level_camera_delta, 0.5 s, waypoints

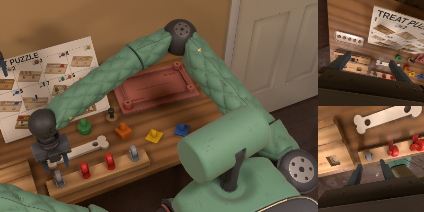R -343 1112 817, 0 100 1, 92 0 39, 50. L -579 923 1040, 0 100 0, 90 0 43, 110. Camera 1231, -1 71 70, 100 1 0

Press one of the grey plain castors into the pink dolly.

R498503495500500500500 L500500500500500500500
